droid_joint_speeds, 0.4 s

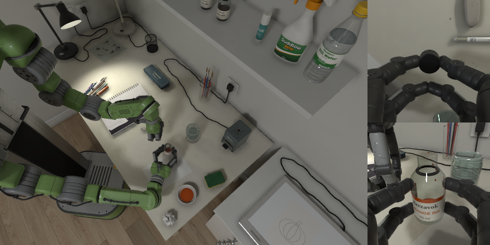R joints -2 9 31 40 111 -94 20, 579 62 84, 15 98 -14, 99 -15 0, 34, tips 18 -25 145, 18 25 146, -18 25 145, -18 -25 146. L joints -6 -5 52 69 119 152 31, 509 142 71, 3 -4 -100, 5 100 -4, 19, tips 18 18 145, 18 -17 145, -18 -5 141, -18 5 141. Torso joints 631. Camera 707 -339 1081, -6 49 -87, 99 10 -1

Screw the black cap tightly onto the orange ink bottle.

[0.00, 0.00, -0.01, 0.03, 0.00, 0.00, 0.01, 0.84, 0.000, 0.000, 0.000, 0.000, 0.000, 0.000, 0.000, 0.000, 0.000, 0.000, 0.000, 0.000, -0.04, 0.26, 0.40, -0.43, -0.46, 0.56, 1.44, 0.97, 0.000, 0.000, 0.000, 0.000, 0.000, 0.000, 0.000, 0.000, 0.000, 0.000, 0.000, 0.000, -0.002]
